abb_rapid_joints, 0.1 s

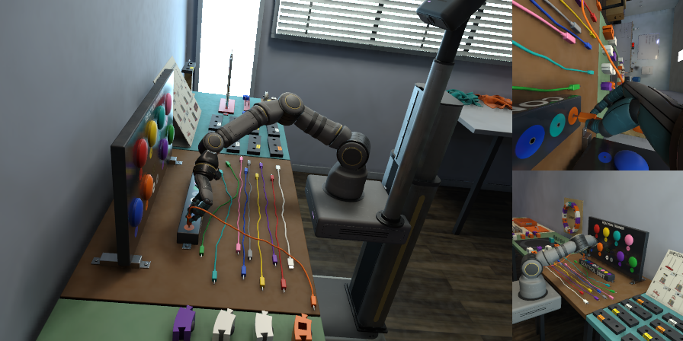R joints 20 64 64 76 -7 39 -116, 564 297 76, 51 34 -79, -49 87 6, 1, tips 13 30 104, 14 49 105, 5 37 54. Torso joints 449. Base. Camera 474 1201 734, -7 -88 -48, -99 2 12
MoveAbsJ [19.8,63.9,64.5,76.1,-7.4,38.5,-116.1], vmax, fine, tool0;
g_MoveTo 0.9;
Set_thumb [12.6,29.9,104.2];
Set_index [13.9,49.3,105.4];
Set_middle [5.1,37.4,54.2];
Set_torso [449.5];
Set_base [0.0,0.0,0.0];

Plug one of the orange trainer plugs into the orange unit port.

MoveAbsJ [18.3,61.4,62.1,77.3,-9.2,37.2,-114.8], vmax, fine, tool0;
g_MoveTo 0.0;
Set_thumb [17.6,60.9,87.2];
Set_index [20.0,18.3,86.4];
Set_middle [5.1,37.7,53.9];
Set_base [0.1,0.0,0.0];
